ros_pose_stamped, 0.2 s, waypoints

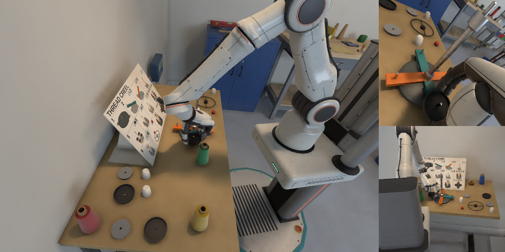R 456 -135 53, 0 0 -100, -83 -56 0, 72, tips 21 18 177, 34 111 178, 9 112 178, -15 61 80, -31 59 72. Base. Camera 634 458 666, -18 -72 -66, -98 18 8
pose: {position: {x: 0.4562, y: -0.1346, z: 0.0532}, orientation: {x: -0.883, y: 0.469, z: 0.001, w: 0.002}}
gripper: {position: 0.0723}
thumb: {thumb_x: 0.0209, thumb_y: 0.0179, thumb_z: 0.1770}
index: {index_x: 0.0343, index_y: 0.1109, index_z: 0.1784}
middle: {middle_x: 0.0093, middle_y: 0.1119, middle_z: 0.1781}
ring: {ring_x: -0.0146, ring_y: 0.0614, ring_z: 0.0795}
little: {little_x: -0.0310, little_y: 0.0591, little_z: 0.0722}
base: {forward: 0.0000, left: 0.0000, turn_left: 0.000}

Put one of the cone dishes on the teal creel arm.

pose: {position: {x: 0.4558, y: -0.1343, z: 0.0541}, orientation: {x: -0.884, y: 0.467, z: -0.001, w: 0.002}}
gripper: {position: 0.0766}
thumb: {thumb_x: 0.0209, thumb_y: 0.0162, thumb_z: 0.1770}
index: {index_x: 0.0343, index_y: 0.1131, index_z: 0.1784}
middle: {middle_x: 0.0093, middle_y: 0.1149, middle_z: 0.1781}
ring: {ring_x: -0.0149, ring_y: 0.0619, ring_z: 0.0791}
little: {little_x: -0.0303, little_y: 0.0591, little_z: 0.0723}
base: {forward: 0.0003, left: -0.0002, turn_left: 0.000}
